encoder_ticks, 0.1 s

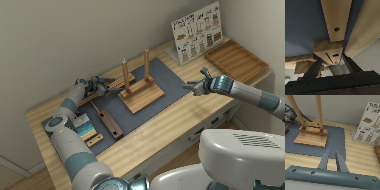R joints 52 45 -62 121 -140 67 -141, 653 -142 171, 60 34 -72, 50 -86 1, 26. L joints 59 35 -75 47 -46 46 -84, 811 246 29, 40 -71 -58, 87 49 0, 83. Torso joints 774. Base. Camera 9 172 1061, 56 -6 -82, -12 -99 -1
2635,2561,1348,3421,457,2810,440,26,2716,2446,1194,2579,1523,2567,1089,83,774,0,0,2048

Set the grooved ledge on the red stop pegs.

2635,2561,1348,3421,457,2810,440,26,2716,2450,1192,2588,1521,2558,1099,43,774,0,0,2048
